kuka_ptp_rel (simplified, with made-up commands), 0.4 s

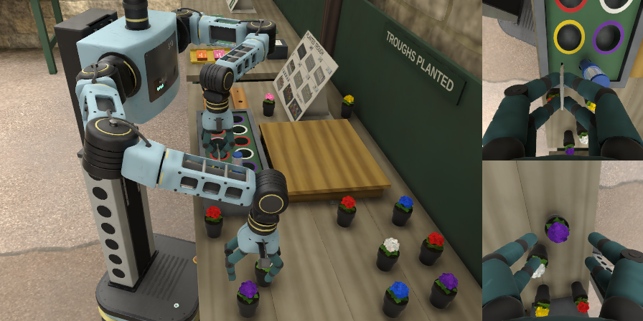R joints 98 61 -113 78 -84 83 -5, 494 -424 150, -13 -5 -99, -93 -35 14, 62, tips 19 -39 131, 19 39 131, -19 39 131, -19 -39 131. L joints 92 1 -91 104 -89 89 126, 310 -89 209, 1 1 -100, 92 40 1, 0, tips 18 6 130, 19 -8 130, -19 -7 131, -19 7 131. Torso joints 744. Base. Camera 620 -992 862, -21 78 -59, 96 28 2

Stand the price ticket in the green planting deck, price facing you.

R: PTP_REL {A1 -0.03, A2 0.02, A3 0.00, A4 -0.09, A5 0.03, A6 -0.03, A7 -0.11}
L: PTP_REL {A1 0.03, A2 -0.13, A3 -0.02, A4 -0.14, A5 0.03, A6 0.00, A7 -0.01}
